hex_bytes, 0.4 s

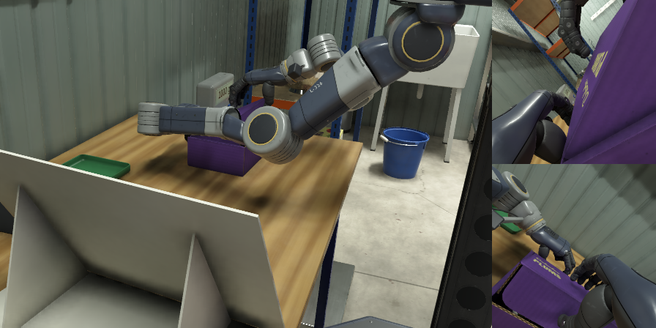R 23 370 1236, -30 95 11, -89 -32 34, 57, tips 14 11 124, 21 81 125, 4 84 125, -12 80 121, -27 82 109. L -98 456 1266, 19 82 54, -26 57 -78, 32, tips 15 -23 124, 24 -70 125, 6 -70 125, -10 -41 66, -21 -39 59. Base. Camera 1280, 2 38 92, 100 -6 0

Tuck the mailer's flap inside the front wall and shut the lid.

7FC7318CE7977FF7F5989800800800800800800800800800800800800800800800800800800800800800AA8800800800800800800800800800800800800800800800800800800
